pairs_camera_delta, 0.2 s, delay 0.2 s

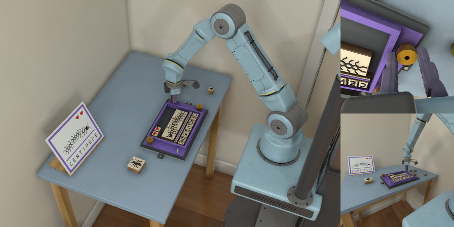R 17 -59 1842, 0 70 72, -22 -70 68, 25. Base. Camera 1331, 0 -70 -72

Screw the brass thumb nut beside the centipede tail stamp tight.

position x=-11 y=-1 z=+3 rotation rx=+0.0 ry=+37.9 rz=+39.1 grip=-25 | base forward=+0 left=+0 turn_left=+0.0
